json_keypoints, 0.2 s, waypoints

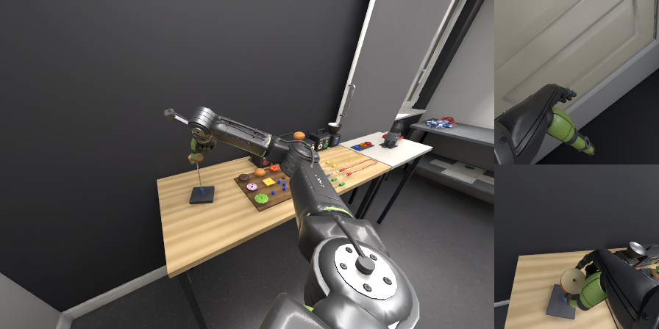R 601 -383 208, 32 20 -93, 56 -83 2, 34, tips 15 13 124, 15 78 125, 7 45 62, -10 42 56, -22 41 51. L 454 289 475, 96 -25 12, -23 -96 -16, 96, tips 15 12 123, 21 -106 124, 4 -106 125, -13 -107 122, -28 -104 102. Base. Head -50 31. Camera 80 -70 519, 55 -66 -52, -77 -64 0
{"right": {"points": [563.0, -407.0, 319.7, 586.1, -361.0, 208.0, 616.5, -405.7, 209.0], "thumb": [15.4, 12.6, 124.4], "index": [15.5, 78.3, 125.4], "middle": [6.7, 45.2, 62.2], "ring": [-10.0, 42.1, 56.3], "little": [-21.7, 41.3, 50.9]}, "left": {"points": [338.6, 319.0, 460.1, 440.3, 233.0, 465.6, 467.3, 344.4, 483.6], "thumb": [15.0, 12.0, 123.1], "index": [21.1, -105.7, 124.2], "middle": [4.0, -106.2, 125.3], "ring": [-12.6, -106.9, 121.5], "little": [-28.2, -104.4, 102.2]}, "base": [0.0, 0.0, 0.000], "head": [-0.877, 0.543]}

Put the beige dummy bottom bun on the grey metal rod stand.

{"right": {"points": [562.6, -407.4, 302.3, 590.0, -367.6, 190.8, 612.0, -399.9, 191.5], "thumb": [16.2, 27.6, 123.3], "index": [16.8, 63.0, 123.3], "middle": [6.7, 44.4, 62.7], "ring": [-10.5, 41.6, 56.9], "little": [-21.4, 41.3, 50.8]}, "left": {"points": [338.5, 319.1, 460.0, 440.1, 233.1, 465.6, 467.2, 344.4, 483.6]}, "base": [-0.1, -0.1, 0.000], "head": [-0.875, 0.544]}
